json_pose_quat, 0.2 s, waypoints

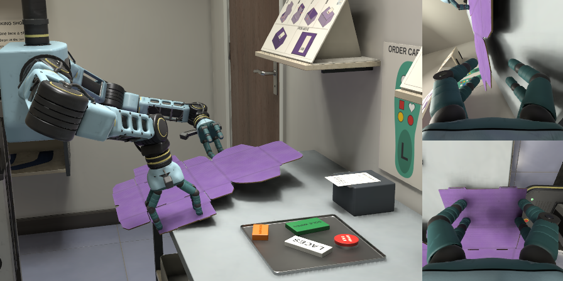R 360 -298 822, 25 -1 -97, -97 1 -25, 84, tips 19 -50 131, 19 50 131, -19 50 131, -19 -51 131. L 575 148 864, 6 -95 -30, 22 30 -93, 49, tips 19 33 131, 19 -32 131, -19 -32 131, -19 33 131. Base. Camera 136 -1579 1326, 23 94 -24, 97 -24 -3
{"right": {"position": [0.360, -0.298, 0.822], "rotation": [0.086, -0.698, 0.705, -0.091], "gripper": 0.084, "thumb": [0.019, -0.050, 0.131], "index": [0.019, 0.050, 0.131], "middle": [-0.019, 0.050, 0.131], "ring": [-0.019, -0.051, 0.131]}, "left": {"position": [0.575, 0.148, 0.864], "rotation": [0.091, 0.070, 0.803, -0.585], "gripper": 0.049, "thumb": [0.019, 0.033, 0.131], "index": [0.019, -0.032, 0.131], "middle": [-0.019, -0.032, 0.131], "ring": [-0.019, 0.033, 0.131]}, "base": [0.000, 0.000, 0.000]}

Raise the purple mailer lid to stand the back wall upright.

{"right": {"position": [0.360, -0.297, 0.820], "rotation": [0.087, -0.698, 0.705, -0.094], "ring": [-0.019, -0.050, 0.130]}, "left": {"position": [0.590, 0.143, 0.860], "rotation": [0.107, 0.033, 0.777, -0.619], "gripper": 0.038, "thumb": [0.019, 0.029, 0.131], "index": [0.019, -0.028, 0.131], "middle": [-0.019, -0.028, 0.131], "ring": [-0.019, 0.028, 0.131]}}
